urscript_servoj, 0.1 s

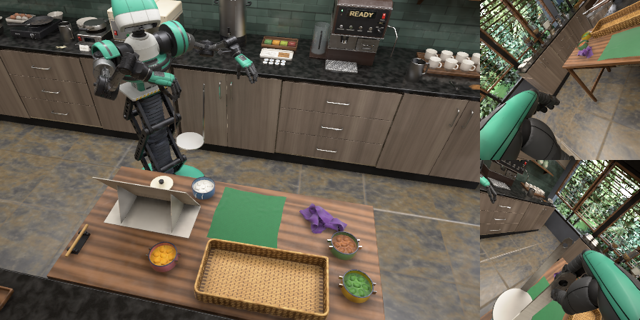R joints 88 27 -28 54 81 -96 -36, 598 -202 1365, 11 21 -97, 50 83 23, 0, tips 16 39 124, 22 51 125, 4 52 125, -13 47 121, -28 49 109. L joints -22 54 40 130 58 -73 14, 401 403 1136, 18 1 -98, -98 0 -18, 96, tips 15 12 123, 21 -106 124, 4 -106 125, -13 -107 122, -28 -104 102. Torso joints 386. Base. Camera 1648 -830 2103, -53 51 -67, 69 73 1
servoj([1.5365, 0.4740, -0.4926, 0.9496, 1.4118, -1.6706, -0.6202]) # right
rq_move(255) # right
set_thumb([0.016, 0.039, 0.124]) # right
set_index([0.022, 0.051, 0.125]) # right
set_middle([0.004, 0.052, 0.125]) # right
set_ring([-0.013, 0.047, 0.121]) # right
set_little([-0.028, 0.049, 0.109]) # right
servoj([-0.3807, 0.9422, 0.6950, 2.2707, 1.0087, -1.2783, 0.2396]) # left
rq_move(0) # left
set_thumb([0.015, 0.012, 0.123]) # left
set_index([0.021, -0.106, 0.124]) # left
set_middle([0.004, -0.106, 0.125]) # left
set_ring([-0.013, -0.107, 0.122]) # left
set_little([-0.028, -0.104, 0.102]) # left
set_torso([0.386])
set_base([0.000, 0.000, 0.0000])

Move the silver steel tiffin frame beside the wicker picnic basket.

servoj([1.5371, 0.4732, -0.4905, 0.9476, 1.4137, -1.6676, -0.6208]) # right
set_thumb([0.019, 0.072, 0.106]) # right
set_index([0.019, 0.028, 0.113]) # right
set_middle([0.006, 0.033, 0.112]) # right
set_ring([-0.013, 0.048, 0.122]) # right
servoj([-0.3802, 0.9428, 0.6938, 2.2684, 1.0092, -1.2771, 0.2388]) # left
set_base([0.024, 0.011, -0.0071])
